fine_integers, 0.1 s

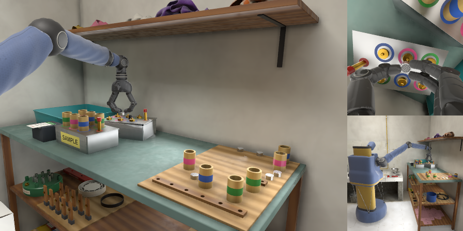R 754 -941 127, -2 0 -100, 65 76 -1, 16, tips 0 -20 159, 15 18 160, -15 19 160. Base. Camera -521 -526 372, 85 -49 -19, -49 -87 2
75384,-94084,12692,-10890,-29309,98,1584,0,-1997,15876,1517,1799,16001,-1517,1876,16027,0,0,0

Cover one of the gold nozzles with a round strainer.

80500,-94297,12804,-9821,-29800,133,95,0,-1743,15765,1517,1607,15913,-1517,1677,15919,-1,2,0
